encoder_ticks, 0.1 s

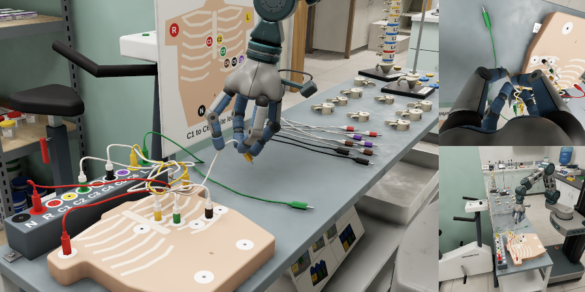R joints 64 -79 15 111 -11 44 -31, 506 6 130, 13 18 -98, 56 80 22, 49, tips 0 -28 162, 10 0 155, 0 41 158, -10 0 154. Torso joints 549. Base. Camera 35 651 459, 58 -72 -39, -78 -63 0
2770,1150,2222,3307,1924,2544,1694,49,0,-28,162,10,0,155,0,41,158,-10,0,154,549,0,0,2048

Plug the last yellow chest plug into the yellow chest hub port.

2738,1172,2219,3261,1877,2526,1767,48,0,-26,162,0,0,149,0,42,157,0,0,149,549,0,0,2048
